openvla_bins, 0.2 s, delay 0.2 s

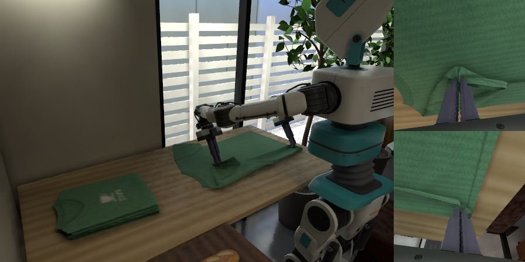R 548 65 1552, 35 93 -12, 78 -22 58, 2. L 102 146 1338, 29 96 -2, 78 -22 58, 5. Base. Camera 658, 0 -93 -36

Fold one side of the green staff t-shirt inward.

127 128 130 128 128 129 39 127 129 129 128 128 128 42 128 128 128
